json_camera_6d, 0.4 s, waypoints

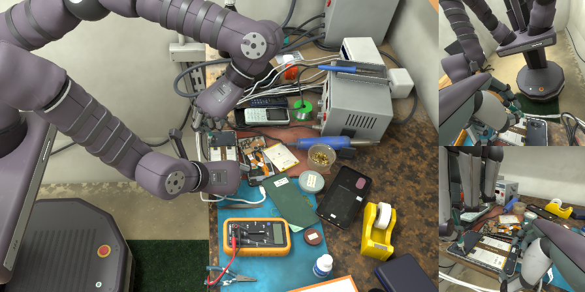R 8 68 914, 3 15 99, 100 -7 -2, 40, tips 14 3 133, 14 82 135, 7 35 80, -9 32 70, -22 32 62. L -22 -55 902, -8 52 85, 79 -49 37, 3, tips 15 -33 139, 24 -49 140, 7 -53 141, -9 -29 61, -22 -33 54. Camera 1549, 1 -63 -78
{"right": {"position": [0.008, 0.068, 0.914], "rotation": [-0.067, -0.985, 0.157, 0.997, -0.071, -0.020], "gripper": 0.040, "thumb": [0.014, 0.003, 0.133], "index": [0.014, 0.082, 0.135], "middle": [0.007, 0.035, 0.080], "ring": [-0.009, 0.032, 0.070], "little": [-0.022, 0.032, 0.062]}, "left": {"position": [-0.022, -0.055, 0.902], "rotation": [-0.607, -0.700, 0.377, 0.791, -0.487, 0.370], "gripper": 0.003, "thumb": [0.015, -0.033, 0.139], "index": [0.024, -0.049, 0.140], "middle": [0.007, -0.053, 0.141], "ring": [-0.009, -0.029, 0.061], "little": [-0.022, -0.033, 0.054]}}

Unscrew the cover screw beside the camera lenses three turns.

{"right": {"position": [0.008, 0.069, 0.915], "rotation": [-0.065, -0.985, 0.157, 0.997, -0.068, -0.018], "gripper": 0.039, "thumb": [0.014, 0.003, 0.134], "index": [0.015, 0.079, 0.134], "middle": [0.007, 0.035, 0.080], "ring": [-0.009, 0.032, 0.069], "little": [-0.022, 0.032, 0.062]}, "left": {"position": [-0.022, -0.056, 0.900], "rotation": [-0.607, -0.700, 0.377, 0.791, -0.486, 0.370], "gripper": 0.000, "thumb": [0.016, -0.041, 0.137], "index": [0.023, -0.046, 0.138], "middle": [0.006, -0.048, 0.138], "ring": [-0.009, -0.029, 0.061], "little": [-0.022, -0.033, 0.055]}}
